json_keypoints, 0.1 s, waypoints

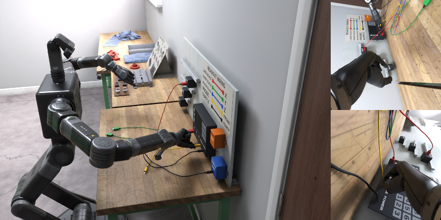R 619 -241 65, 86 -1 -51, -1 100 -4, 0, tips 19 38 124, 17 54 125, 7 44 68, -10 41 60, -21 40 55. L 371 327 195, 67 24 -70, -35 94 0, 19, tips 15 -23 125, 15 -70 126, 7 -44 74, -10 -40 66, -22 -39 59. Base. Camera 292 -1503 908, 14 89 -44, 99 -17 -3
{"right": {"points": [515.7, -239.9, 126.4, 619.1, -251.1, 65.7, 618.9, -231.1, 64.9], "thumb": [19.0, 37.7, 124.0], "index": [16.5, 54.3, 125.4], "middle": [6.6, 43.5, 68.0], "ring": [-9.7, 41.4, 60.3], "little": [-21.4, 40.3, 54.7]}, "left": {"points": [290.8, 297.7, 279.9, 364.0, 345.3, 195.3, 377.5, 308.8, 195.4], "thumb": [14.6, -23.1, 124.5], "index": [14.6, -70.5, 126.0], "middle": [6.6, -43.5, 74.1], "ring": [-9.7, -40.1, 65.8], "little": [-21.6, -38.9, 59.3]}, "base": [0.0, 0.0, 0.000]}

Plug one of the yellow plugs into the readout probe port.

{"right": {"points": [528.1, -243.1, 127.6, 632.5, -255.6, 68.9, 632.5, -235.6, 68.0], "thumb": [15.3, 44.7, 121.9], "index": [17.2, 47.6, 122.5], "middle": [6.6, 43.4, 68.1], "ring": [-9.8, 41.4, 60.0], "little": [-20.9, 40.3, 54.4]}, "left": {"points": [292.4, 297.5, 279.5, 365.6, 344.8, 194.7, 378.9, 308.2, 194.7], "thumb": [14.8, -23.5, 124.5], "index": [14.4, -70.1, 125.9], "middle": [6.5, -43.4, 73.2], "ring": [-9.8, -40.0, 65.1], "little": [-21.5, -38.9, 59.3]}, "base": [0.7, 0.5, 0.000]}
